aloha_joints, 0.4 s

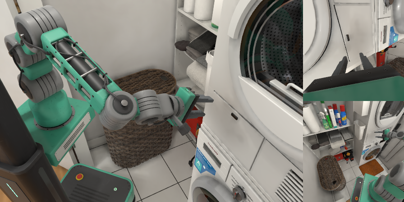R joints 111 11 31 83 -63 15 -122, 153 -579 1088, 72 -50 -47, -36 31 -88, 46. Torso joints 531. Camera -444 -620 1618, 70 27 -66, 34 -94 -2
[1.932, 0.189, 0.537, 1.445, -1.093, 0.269, -2.124, 0.42, 0.531]

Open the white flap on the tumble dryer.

[1.966, 0.401, 0.615, 1.332, -1.224, -0.075, -2.297, 0.42, 0.531]
